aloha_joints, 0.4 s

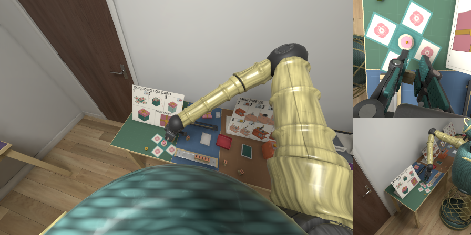R joints 103 21 52 129 -122 -49 57, 516 57 121, 19 22 -96, 88 -46 7, 21. Torso joints 779. Base. Camera 126 1 821, 62 1 -78, 2 -100 0
[1.793, 0.369, 0.902, 2.254, -2.129, -0.857, 0.987, 0.19, 0.779, 0.000, 0.000, 0.000]

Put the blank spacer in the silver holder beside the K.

[1.835, 0.640, 0.715, 2.380, -2.127, -0.588, 0.664, 0.15, 0.776, 0.000, 0.000, 0.000]
